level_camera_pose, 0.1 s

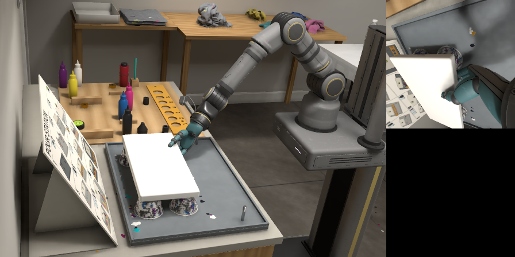R 1 667 1176, -60 0 -80, 0 100 0, 12, tips 13 27 104, 18 52 104, 3 53 105. Base. Camera 741, 5 45 89, 100 -10 0
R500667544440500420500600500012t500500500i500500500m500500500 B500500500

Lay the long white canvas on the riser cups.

R500667544442500419500600500000t503528487i500487495m501491496
